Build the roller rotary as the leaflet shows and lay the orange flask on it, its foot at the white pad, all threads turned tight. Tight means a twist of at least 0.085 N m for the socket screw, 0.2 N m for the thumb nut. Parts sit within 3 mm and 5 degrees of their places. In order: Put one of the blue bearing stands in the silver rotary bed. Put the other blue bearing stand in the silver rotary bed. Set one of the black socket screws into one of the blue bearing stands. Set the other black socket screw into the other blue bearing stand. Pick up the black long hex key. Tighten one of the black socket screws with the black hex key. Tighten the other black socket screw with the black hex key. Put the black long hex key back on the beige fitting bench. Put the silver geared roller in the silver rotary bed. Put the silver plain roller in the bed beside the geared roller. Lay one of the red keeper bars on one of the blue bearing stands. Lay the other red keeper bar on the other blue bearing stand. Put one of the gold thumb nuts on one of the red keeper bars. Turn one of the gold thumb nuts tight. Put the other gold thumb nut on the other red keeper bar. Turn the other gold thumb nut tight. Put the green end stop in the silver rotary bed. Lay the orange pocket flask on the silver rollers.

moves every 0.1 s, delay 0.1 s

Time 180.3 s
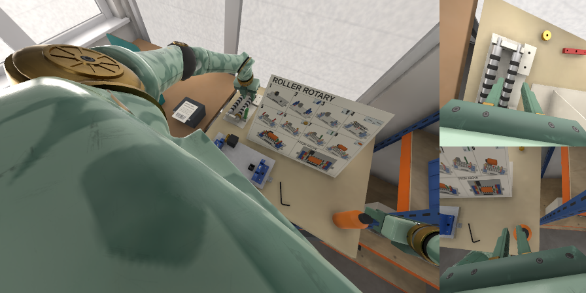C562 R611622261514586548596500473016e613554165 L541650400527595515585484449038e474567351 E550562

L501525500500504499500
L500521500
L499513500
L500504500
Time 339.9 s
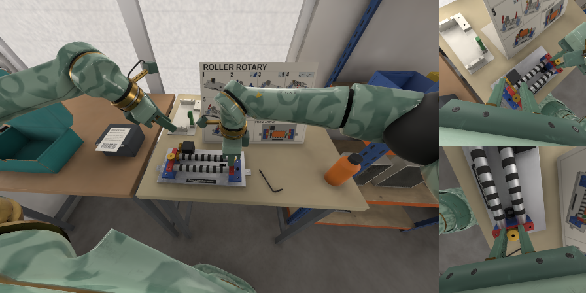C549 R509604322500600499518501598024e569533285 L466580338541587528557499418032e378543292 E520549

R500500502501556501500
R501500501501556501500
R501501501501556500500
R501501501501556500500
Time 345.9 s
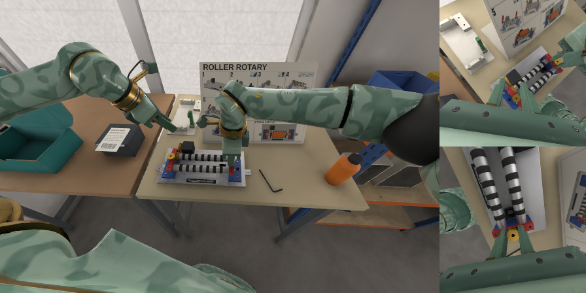C549 R509604322501600499518501598022e569534285 L466580338541587528557499418032e378543292 E520549

R500500502502555501500
R500500502502556501500
R501500501502556501500
R501500501502556501500
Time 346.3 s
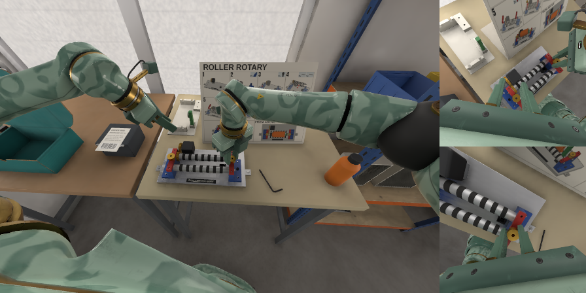C549 R510604323500600499586500551022e569537285 L466580338541587528557499418032e378543292 E520549

R502500501502556500500e504513499
R502500500502556500500
R502500500502556501500
R502501499501556501500
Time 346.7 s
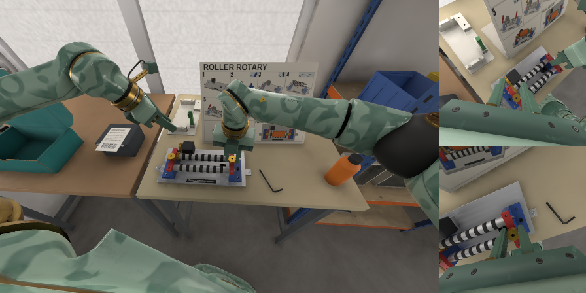C549 R511604323500600500591500459022e572542284 L466580338541587528557499418032e378543292 E520549

R501501499501556501500
R501501498501556501500
R501501498501556501500
R501501497501556501500
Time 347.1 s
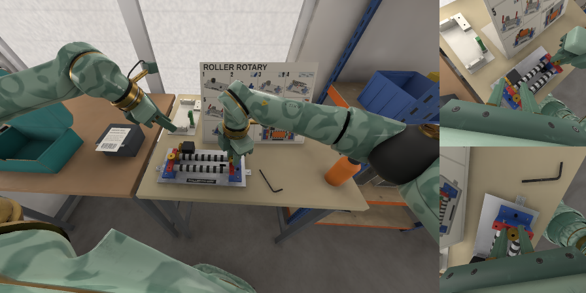C549 R511604323500600500539500408022e572546284 L466580338541587528557499418032e378543292 E520549

R500501497501556501500
R500501497501552501500
R500501497501532500500
R500501498500511500500
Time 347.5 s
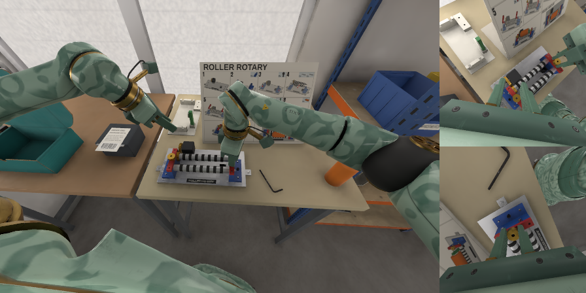C549 R511604322500600500453500412022e572552283 L466580338541587528557499418032e378543291 E520549

R500501498500502500500
hold
hold
R501501499500476500511e501499500
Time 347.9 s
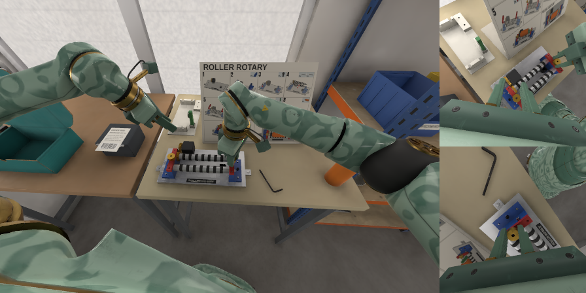C549 R511604322500600500449500414022e572552283 L466580338541587528557499418032e378543291 E520549

R501501500500452500500
R500499501499444499500
R500498502499443499500
R499498502500444500500
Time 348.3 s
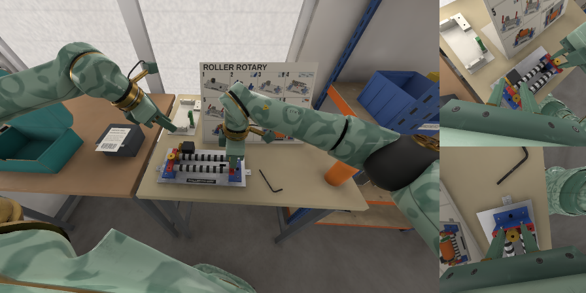C549 R511604322500600500503500400033e572549283 L466580338541587528557499418032e378543292 E520549

R500499501500444500500
R499499501499444499500
R498499501499444499500
R498499501499444500500
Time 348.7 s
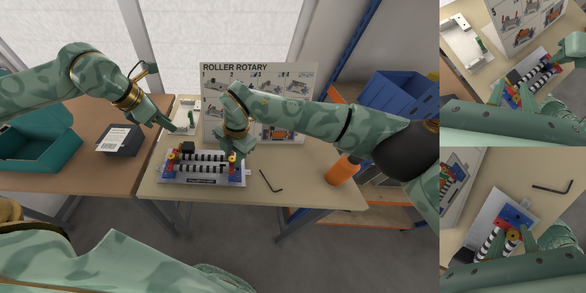C549 R511604323500600500584500446033e571541284 L466580338541587528557499418032e378543292 E520549

R499499500500444500500e499494501
R498499500500444500500
R498500499499444499500
R498499499499445499500
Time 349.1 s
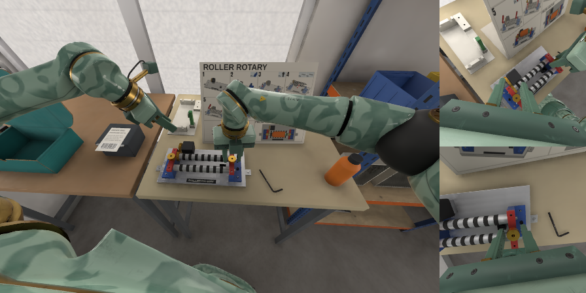C549 R510604323500600500596500528033e570537284 L466580338541587528557499418032e378543292 E520549

R498499499500445500500
R499499499500444500500
R500500498499444499500
R500499497499444499500
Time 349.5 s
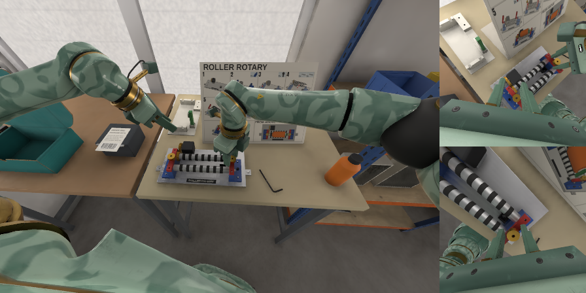C549 R509604323500600500552500586033e569534284 L466580338541587528557499418032e378543292 E520549

R499499497499444500500
R500499498499444499500
R501499498500444499500e500497500
R501499498499444500500
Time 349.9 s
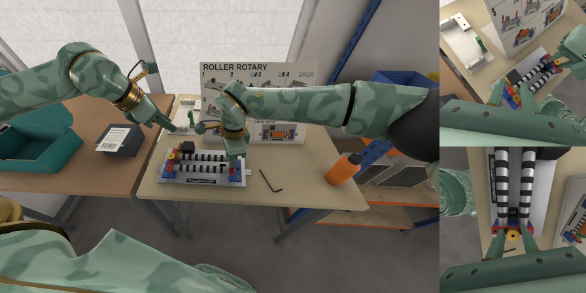C549 R509604322500600500469500595033e568531284 L466580338541587528557499418032e378543292 E520549

R502500498499444499500
R502500499500444499500
R501499499499444499500
R502499499499444499500
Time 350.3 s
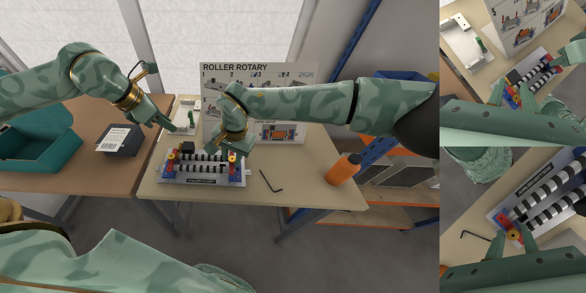C549 R510604321500600500408500539033e569529284 L466580338541587528557499418032e378543292 E520549

R502499500499448499500
R501500500500468500500
R501500499500489500500
hold
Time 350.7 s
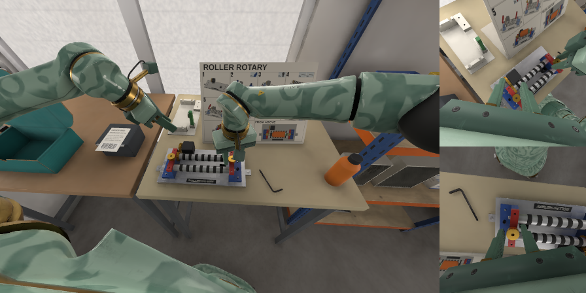C549 R510604321500600500405500470033e569527284 L466580338541587528557499418032e378543292 E520549

hold
R499499500500524500467
R498500500501548501500
R498500500501556501500
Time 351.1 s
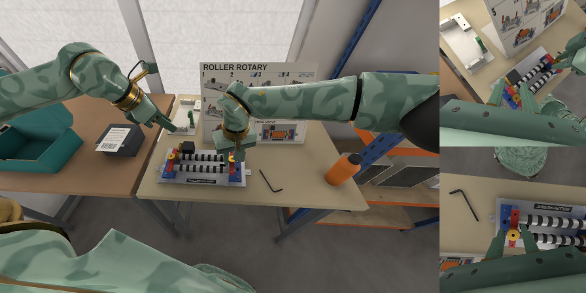C549 R510604321500600500400500494023e569527284 L466580338541587528557499418032e378543292 E520549

R498500500500556501500e501509501
R498500500500556501500
R498500501501556501500
R498500501501556501500
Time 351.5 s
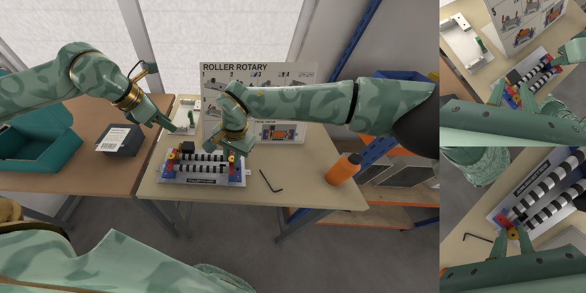C549 R510604321500600499422501563023e569530284 L466580338541587528557499418032e378543291 E520549

R498500501502556501500
R498500502502556501500
R499500502502556501500
R499500502502556501500
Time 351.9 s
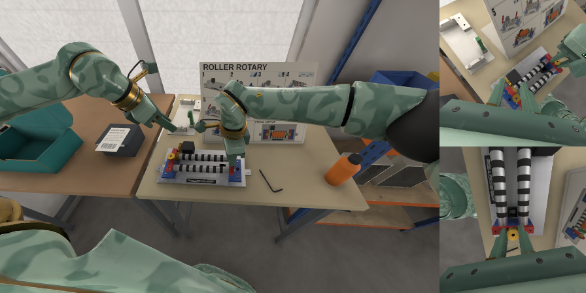C549 R509604322500600499508501600023e569533285 L466580338541587528557499418032e378543292 E520549

R500500502502556501500
R500501502502555501500e504512500
R501501502502555501500
R501501501502556501500
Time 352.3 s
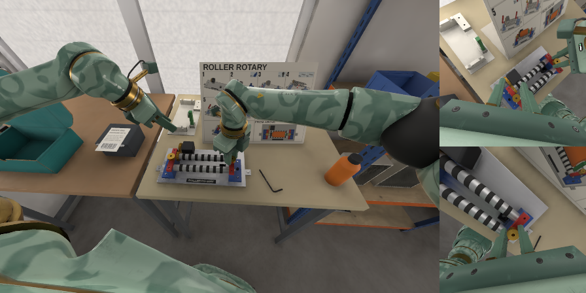C549 R509604323500600499573500568023e569535285 L466580338541587528557499418032e378543292 E520549

R501501501501556500500
R502501501501556501500
R502501500501556501500
R502501500501556500500
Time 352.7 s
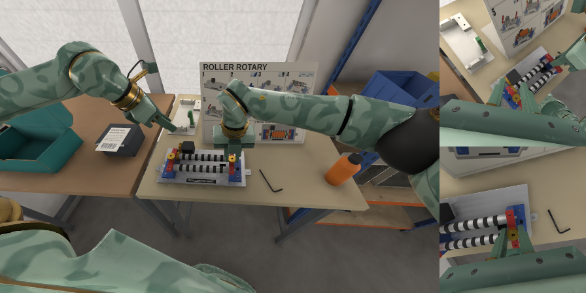C549 R510604323500600500599500490023e571539284 L466580338541587528557499418032e378543292 E520549

R502501499501556500500
R501501499502556500500e503516498
R501501498502556501500
R501501498501556501500
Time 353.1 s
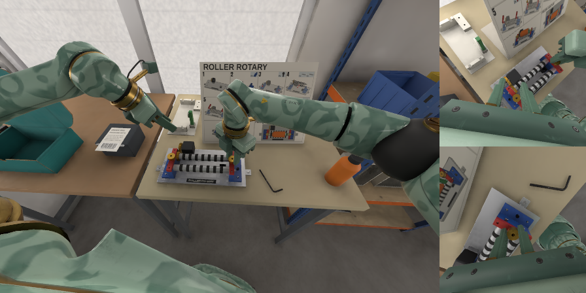C549 R511604323501600500558499418023e572544284 L466580338541587528557499418032e378543292 E520549

R501502497501556501500
R500502497501556501500
R500502497501552501500
R500502497501532500500
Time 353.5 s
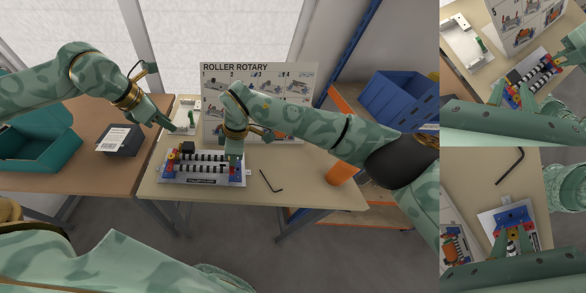C549 R511604322500600500476500403023e572550283 L466580338541587528557499418032e378543291 E520549

R500502498500511500500
R500502498500502500500
hold
hold
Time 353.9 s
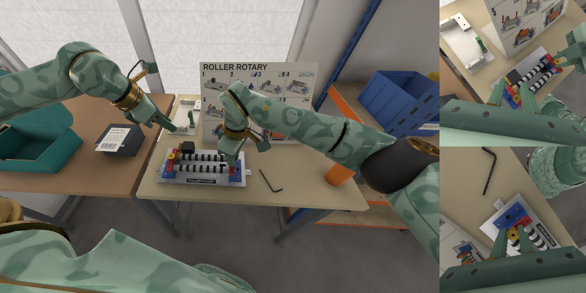C549 R511604322500600500449500414022e572552283 L466580338541587528557499418032e378543292 E520549

R501502499500476500511
R501501500499453499500
R501500502500445499500
R500498502500444500500
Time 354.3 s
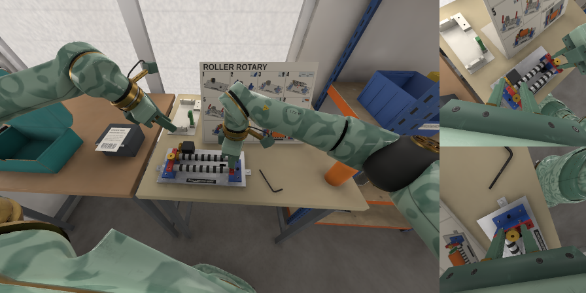C549 R511604322500600500491500400033e572548283 L466580338541587528557499418032e378543292 E520549

R499499501499445500500
R499499502499445499500
R499499502500445499500
R499499501500445500500e500493500
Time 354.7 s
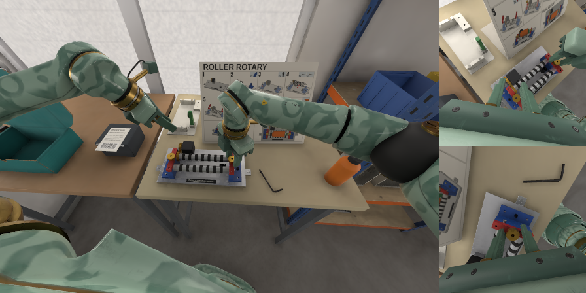C549 R511604323500600500569500428033e572542284 L466580338541587528557499418032e378543292 E520549

R498499500499446500500
R498499500499446499500
R498499500500445499500
R498500500499445500500
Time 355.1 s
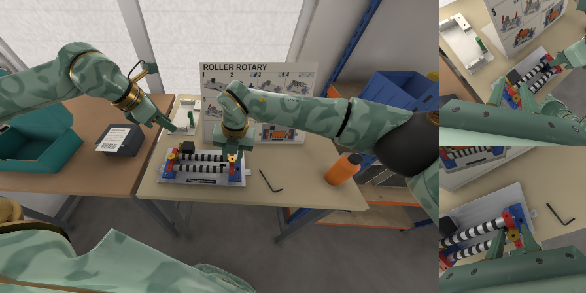C549 R510604323500600500600500502033e570538284 L466580338541587528557499418032e378543292 E520549

R498499499499445500500
R499499498500445500500
R499499498500445499500
R499499498499446499500
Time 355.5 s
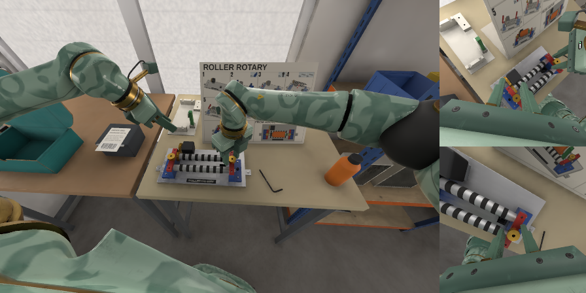C549 R509604323500600500565500576033e569534284 L466580338541587528557499418032e378543292 E520549

R499499498499446499500e499496500
R500499498499445500500
R501500498499445500500
R501500498499445499500
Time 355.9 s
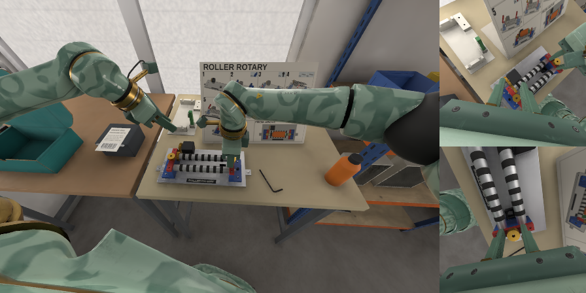C549 R509604322500600500498500600033e569532284 L466580338541587528557499418032e378543292 E520549

R500499498500445499500
R501499498500445499500
R502499498499446499500
R502499499499450499500
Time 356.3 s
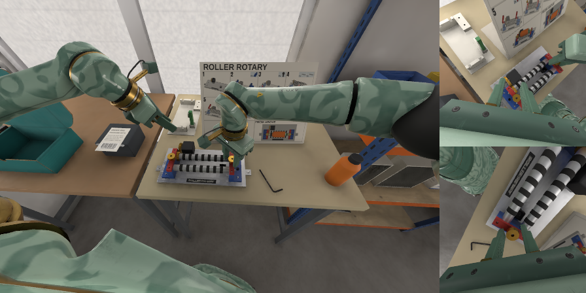C549 R509604321500600501424500565033e569529284 L466580338541587528557499418032e378543292 E520549

R501500499499468500500
hold
R500500500500499500500
R500499500
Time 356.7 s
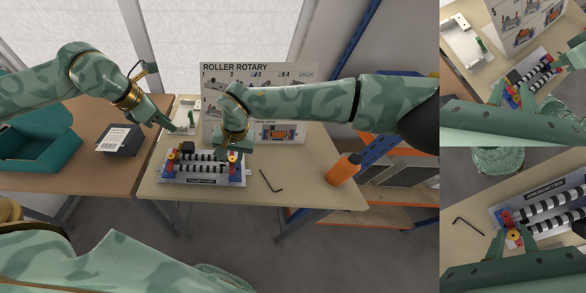C549 R510604321500600500402500522033e569528284 L466580338541587528557499418032e378543292 E520549

hold
hold
R499500500500523500467
R498500500501546501500
R498500500501553501500e501508501
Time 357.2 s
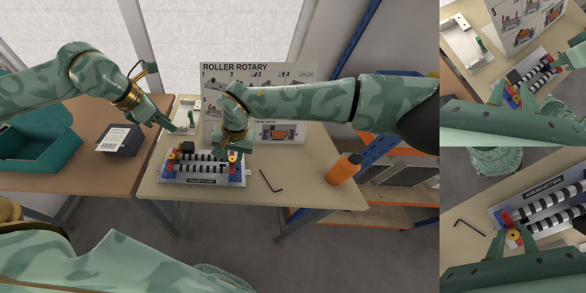C549 R510604321500600500407500536023e569528284 L466580338541587528557499418032e378543292 E520549

R498500500500554501500
R498500501501555501500
R498500501501554501500
R498500502501554501500
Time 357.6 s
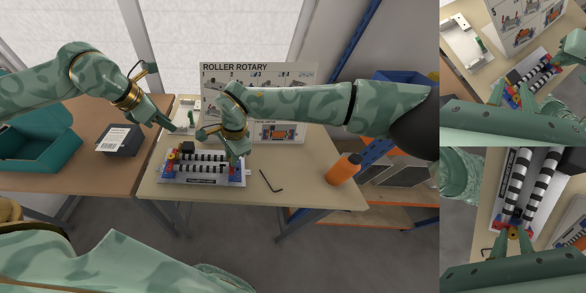C549 R509604322501600499472501596023e568531284 L466580338541587528557499418032e378543292 E520549

R498500502502554501500
R499500502502554501500
R499500502502554501500e505511499
R500500502502554501500
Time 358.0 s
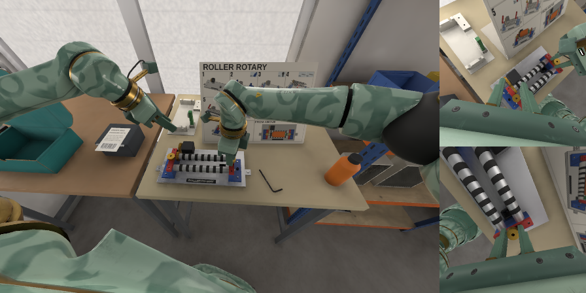C549 R509604322501600499542501591023e568533285 L466580338541587528557499418032e378543292 E520549

R500500502503554501500
R501500502503554501500
R501500502502550501500
R501500501501531500500
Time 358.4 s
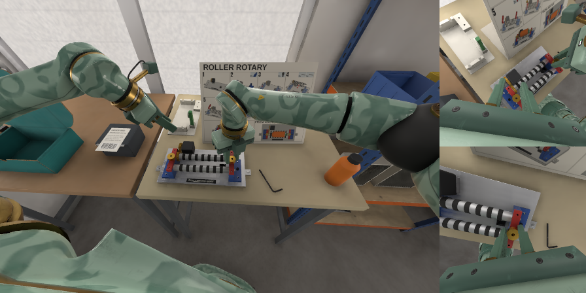C549 R510604323500600499598500521023e570538284 L466580338541587528557499418032e378544292 E520549

R500500501501511500500
hold
hold
R500500501501507500500
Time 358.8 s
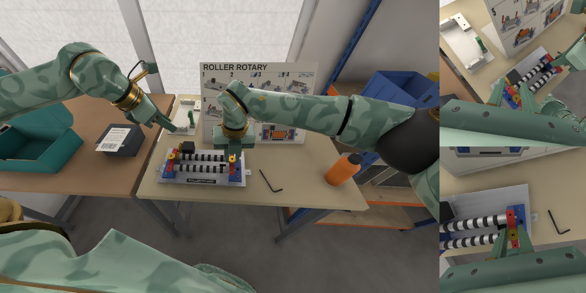C549 R510604323500600499600500502022e571539284 L466580338541587528557499418032e378543292 E520549

R500500501501515500500
R500500501501518500500
R501500501501518500500
R501500501501517500500
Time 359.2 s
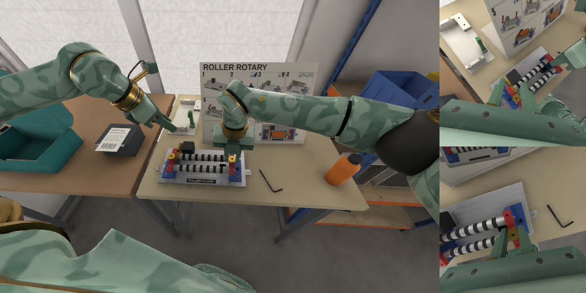C549 R510604323500600499599500484022e571539284 L466580338541587528557499418032e378543292 E520549

R501500501501517500500
R501500501502518500500
R501500501502518500500
R501500500501518500500
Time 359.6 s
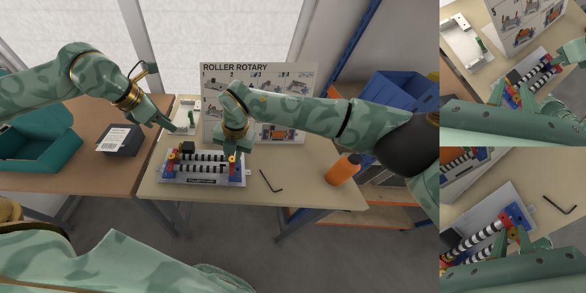C549 R511604323500600499591500458023e571541284 L466580338541587528557499418032e378543292 E520549

R501500500501518500500
R501500500501518500500
R501500500501518500500
R501500500501518500500
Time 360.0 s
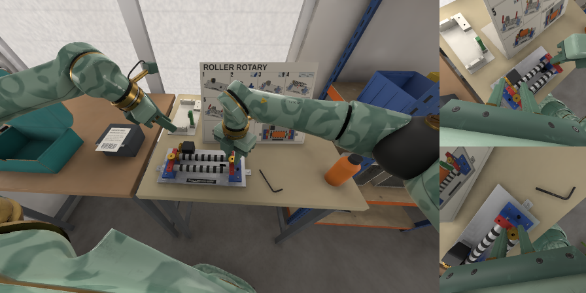C549 R511604323500600500576500435022e572542284 L466580338541587528557499418032e378543292 E520549

R501500500501518501500
R501501500501518501500
R501501500501518500500
R501501499501518500500
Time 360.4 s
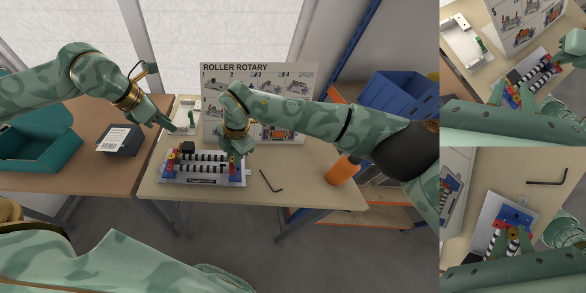C549 R511604323500600500552500415022e572544284 L466580338541587528557499418032e378543292 E520549

R501501499501518500500
R501501499500518500500e501508499
R501501499501517500500
R501501499501517500500
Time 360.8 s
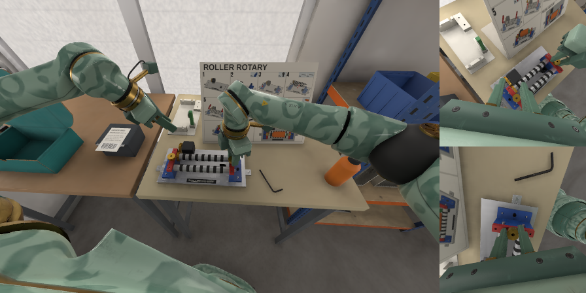C549 R511604322500600500530500405022e572546284 L466580338541587528557499418032e378543292 E520549

R501501499500518501500
R501501499501518501500
R501501498501518500500
R501501498500518500500
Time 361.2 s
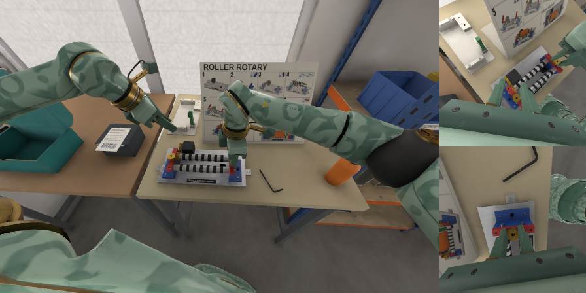C549 R511604322500600500503500400022e573548283 L466580338541587528557499418032e378543292 E520549

R501501498500518500500
R501501498501518500500
R501501498501518500500
R501501498500518500500
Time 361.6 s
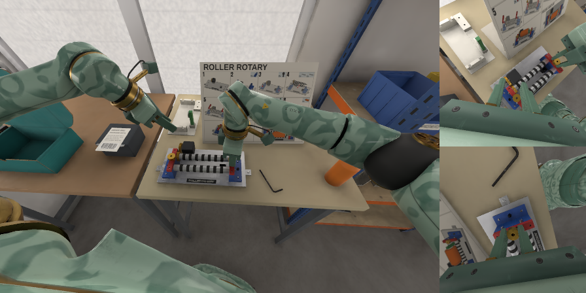C549 R511604322500600500475500403022e573549283 L466580338541587528557499418032e378543291 E520549

R501501498500516500500
R501501498500510500500
hold
hold
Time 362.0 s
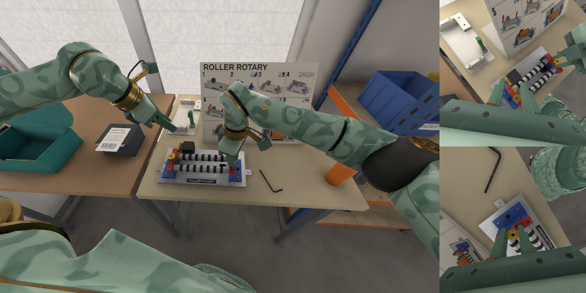C549 R511604322500600500455500411022e572551283 L466580338541587528557499418032e378543291 E520549

R501501499500477500511
R501501500500453500500
R501500501500445500500
R500499502499445499500
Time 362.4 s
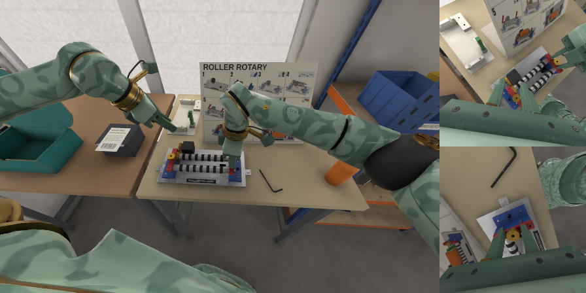C549 R511605322500600500487500401033e573549283 L466580338541587528557499418032e378543292 E520549

R499498502499445499500
R498498501500445500500
R499499501500445500500e499493501
R499499501500445499500
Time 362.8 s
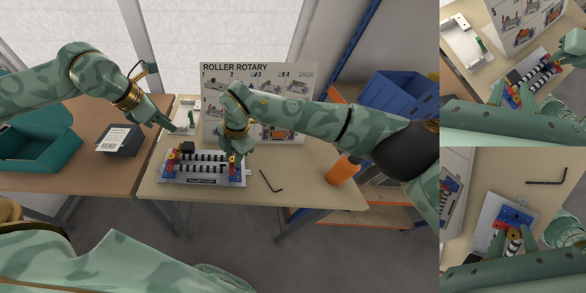C549 R511604323500600500565500424033e572543284 L466580338541587528557499418032e378543292 E520549

R498500501499445499500
R498499500499445500500
R498499499499445500500
R498499499500449500500
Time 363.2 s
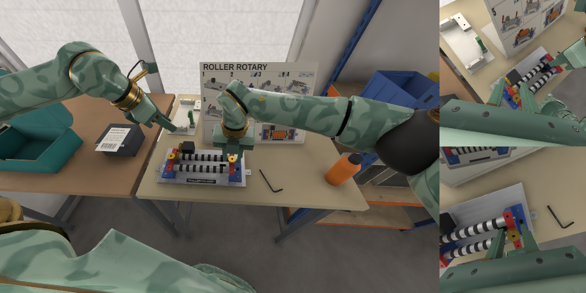C549 R510604323500600500600500498033e571539284 L466580338541587528557499418032e378543292 E520549

R499500499500469500500
R500499500500489500500
hold
hold
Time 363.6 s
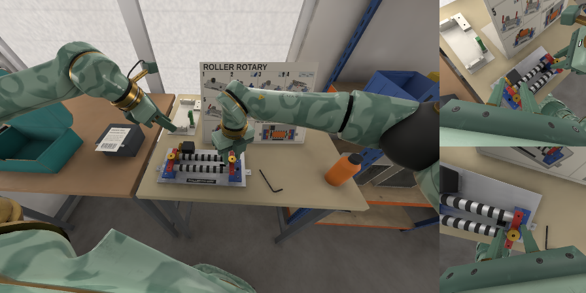C549 R510604323500600500589500546033e570536284 L466580338541587528557499418032e378543292 E520549

R500500499500501500467
hold
hold
hold
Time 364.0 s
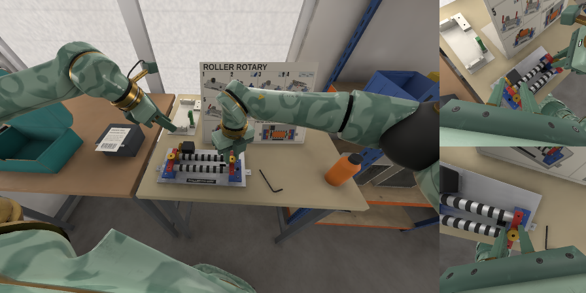C549 R510604323500600500589500545023e570536284 L466580338541587528557499418032e378543292 E520549

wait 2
R500500500500508500500
R500500500500515500500
R501500500501518500500
R501500500501519500500
